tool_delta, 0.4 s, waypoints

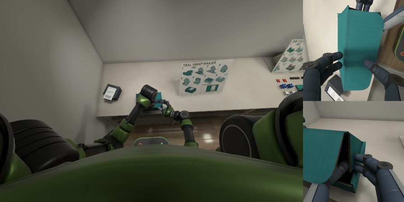R 82 878 355, -36 46 82, 91 -1 40, 1, tips 0 -10 144, 12 9 147, -12 7 146. L -18 809 332, -4 89 46, 6 46 -88, 42, tips 0 29 145, 12 -30 147, -12 -30 146. Base. Camera 978, 0 92 39, 100 0 0

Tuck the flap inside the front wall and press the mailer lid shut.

R502500499500498501499t500504498i500495498m500498499 L500501504501500500510t500510502i500500500m500500500 B500500500
